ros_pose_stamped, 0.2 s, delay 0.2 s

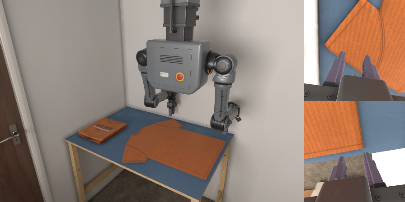R 401 -219 97, 0 0 -100, 100 0 0, 36. L 468 276 100, 0 0 -100, -100 0 0, 36. Base. Camera -1041 -501 892, 78 51 -37, 54 -84 -1
right_pose: {position: {x: 0.4014, y: -0.2194, z: 0.0966}, orientation: {x: 0.706, y: 0.708, z: 0.000, w: 0.000}}
right_gripper: {position: 0.0360}
left_pose: {position: {x: 0.4678, y: 0.2763, z: 0.1002}, orientation: {x: 0.706, y: -0.708, z: -0.001, w: 0.001}}
left_gripper: {position: 0.0360}
base: {forward: 0.0000, left: 0.0000, turn_left: 0.000}

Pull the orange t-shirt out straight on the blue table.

right_pose: {position: {x: 0.4020, y: -0.2185, z: 0.0652}, orientation: {x: 0.706, y: 0.708, z: 0.001, w: 0.000}}
left_pose: {position: {x: 0.4919, y: 0.2771, z: 0.0694}, orientation: {x: 0.707, y: -0.708, z: 0.000, w: 0.000}}
base: {forward: -0.0001, left: 0.0000, turn_left: 0.000}
